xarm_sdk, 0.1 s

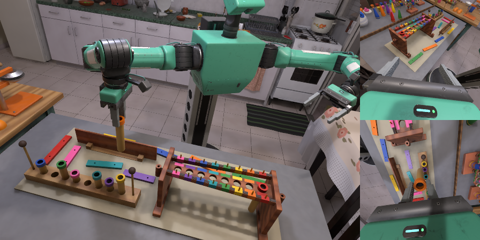R 500 -582 382, 0 -1 -100, 87 -49 0, 33. L 544 186 358, 6 -81 -59, -100 -7 0, 110. Base. Camera 1070 -603 811, -75 29 -60, 29 95 10
right.set_servo_cartesian([499.6, -582.2, 381.9, 179.9, 0.3, 60.5])
right.set_gripper_position(254)
left.set_servo_cartesian([544.4, 186.0, 357.7, 179.8, -54.1, -85.7])
left.set_gripper_position(850)
base.move(0.0, 0.0, 0.0)

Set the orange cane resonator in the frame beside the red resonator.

right.set_servo_cartesian([522.3, -532.1, 379.7, 180.0, 0.0, 60.5])
right.set_gripper_position(207)
left.set_servo_cartesian([544.1, 185.9, 357.8, 179.8, -54.1, -85.7])
base.move(0.0, 0.1, 0.0)
